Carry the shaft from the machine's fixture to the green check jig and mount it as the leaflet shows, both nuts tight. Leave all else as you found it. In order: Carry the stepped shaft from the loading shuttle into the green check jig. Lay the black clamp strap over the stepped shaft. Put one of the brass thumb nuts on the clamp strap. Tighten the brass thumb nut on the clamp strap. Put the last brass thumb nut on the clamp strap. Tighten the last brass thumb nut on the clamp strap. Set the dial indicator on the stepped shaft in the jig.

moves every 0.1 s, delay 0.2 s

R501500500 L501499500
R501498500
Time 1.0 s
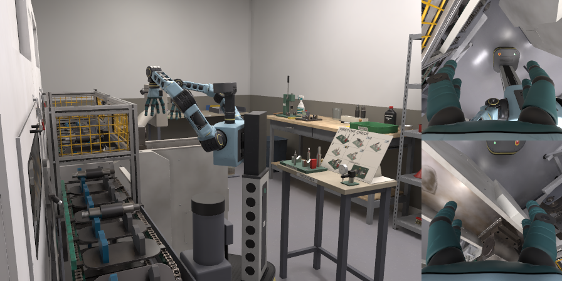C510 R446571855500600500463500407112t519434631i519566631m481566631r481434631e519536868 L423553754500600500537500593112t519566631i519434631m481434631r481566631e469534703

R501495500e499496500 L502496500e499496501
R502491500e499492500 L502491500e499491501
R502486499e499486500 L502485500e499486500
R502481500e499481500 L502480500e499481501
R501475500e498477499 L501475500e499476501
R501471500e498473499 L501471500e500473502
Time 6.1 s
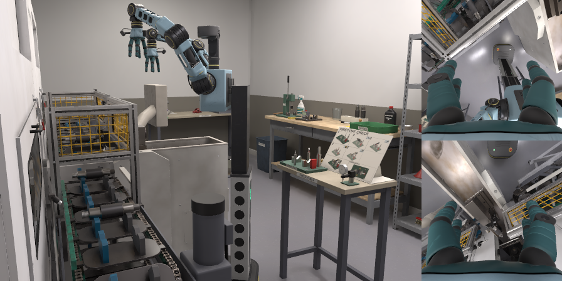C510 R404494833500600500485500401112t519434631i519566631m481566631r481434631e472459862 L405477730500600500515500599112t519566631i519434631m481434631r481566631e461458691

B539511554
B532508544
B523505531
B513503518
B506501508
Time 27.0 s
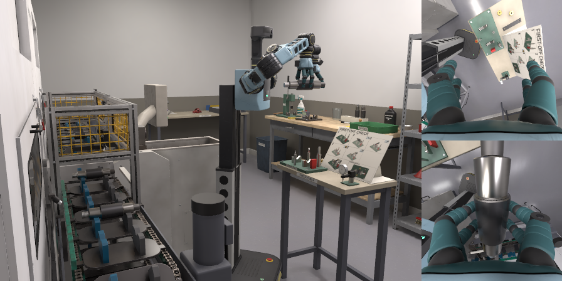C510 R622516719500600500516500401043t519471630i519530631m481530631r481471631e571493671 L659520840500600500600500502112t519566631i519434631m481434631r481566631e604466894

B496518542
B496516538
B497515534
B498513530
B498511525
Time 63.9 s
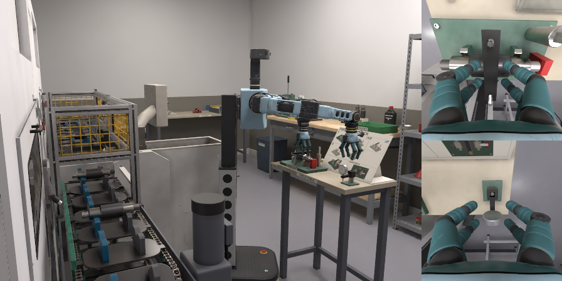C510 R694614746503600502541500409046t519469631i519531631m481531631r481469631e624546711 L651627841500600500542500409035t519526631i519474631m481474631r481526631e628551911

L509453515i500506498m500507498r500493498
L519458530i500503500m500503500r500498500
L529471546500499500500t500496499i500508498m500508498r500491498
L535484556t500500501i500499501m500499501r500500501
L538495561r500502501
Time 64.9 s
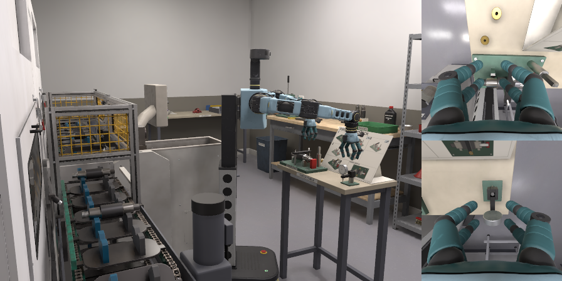C510 R694614746503600502541500409046t519469631i519531631m481531631r481469631e624546711 L670611869500600499543499410029t519523631i519478631m481478631r481522631e617543923

L505559509501499499500
L501559503
L499543500
L498525499
hold
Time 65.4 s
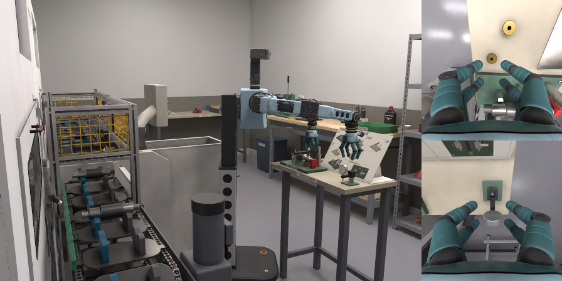C510 R694614746503600502541500409046t519469631i519531631m481531631r481469631e624546711 L674632876499600500544500410029t519522631i519478631m481478631r481522631e618549921

hold
hold
hold
hold
hold
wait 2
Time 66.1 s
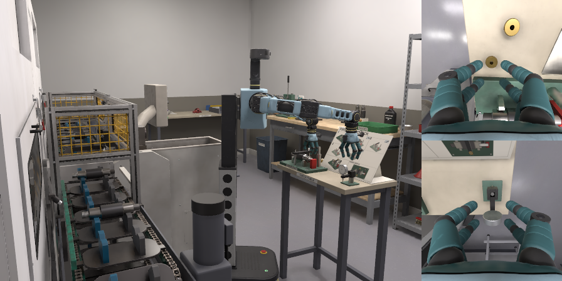C510 R694614746503600502541500409046t519469631i519531631m481531631r481469631e624546711 L674637876500600500544500410029t519522631i519478631m481478631r481522631e619552920

L499514500
L500528500
L499533500
L499528499
L498521499
L499517499
L498512500
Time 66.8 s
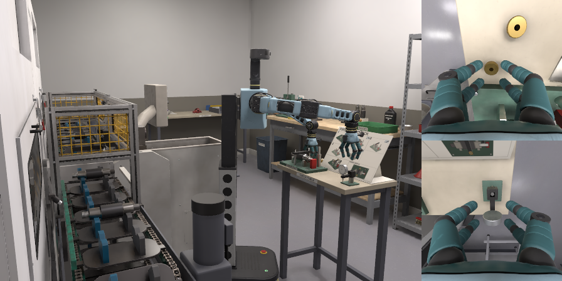C510 R694614746503600502541500409046t519469631i519531631m481531631r481469631e624546711 L675645876499600500544500410029t519522631i519478631m481478631r481522631e620555918

hold
hold
hold
hold
Lt500494500i500505500m500505500r500494500
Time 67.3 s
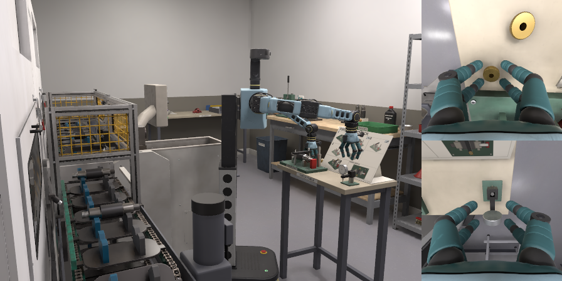C510 R694614746503600502541500409046t519469631i519531631m481531631r481469631e624546711 L674650876500600500544500410029t519522631i519478631m481478631r481522631e621557917

hold
Lt500494500i500505500m500505500
Lt500494500i500505500m500505500r500494500
Lt500494500i500505500m500505500r500494500
Lt500494500i500505500m500505500
Lt500494500i500505500m500505500r500494500
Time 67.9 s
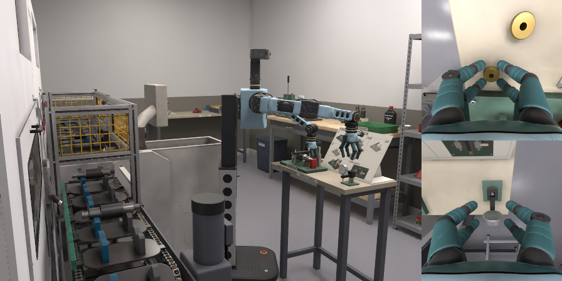C510 R694614746503600502541500409046t519469631i519531631m481531631r481469631e624546711 L674650876500600500544500410017t519516631i519483631m481483631r481516631e621557917

Lt500494500i500505500m500505500r500494500
Lt500499500i500505500m500501500r500497500
Lt500497498i500504498m500505498r500496498
Lt500494497i500508496m500510496r500491496
Lt500491495i500512494m500515493r500487493
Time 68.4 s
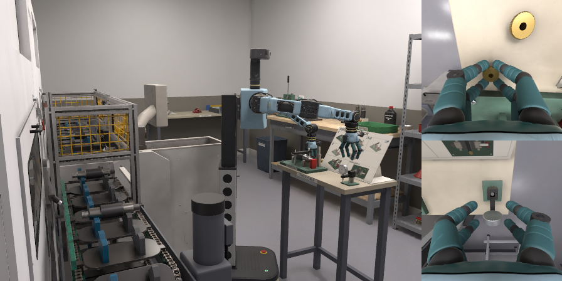C510 R694614746503600502541500409046t519469631i519531631m481531631r481469631e624546711 L674650876500600500544500410004t519509632i519488632m481487632r481510632e621557917

Lt500492496m500513494
Lt499492497m500512495r500489495
Li500511495
hold
hold
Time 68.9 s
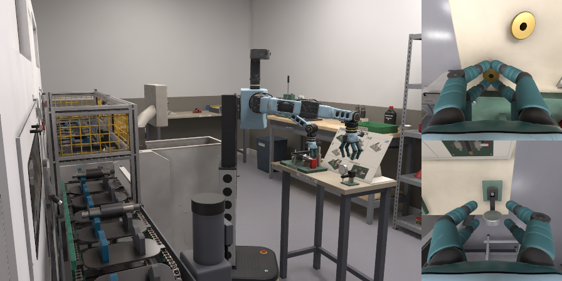C510 R694614746503600502541500409046t519469631i519531631m481531631r481469631e624546711 L674650876500600500544500410000t519506630i519491630m481491630r481507630e621557917

L499494500
L499487500
L499476500e500487504
L499467500500498500500e498485506
L499455500500493500500
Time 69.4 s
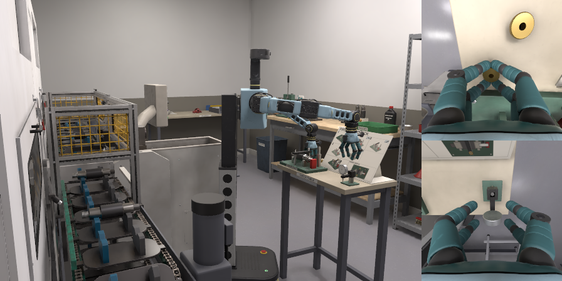C510 R694614746503600502541500409046t519469631i519531631m481531631r481469631e624546711 L674649876500600500544500410000t519506630i519491630m481491630r481507630e621557917

L499446499500486500500
L498440498500480500500
L496439496500477500500
L491443490500475501500
L485450484500475501500
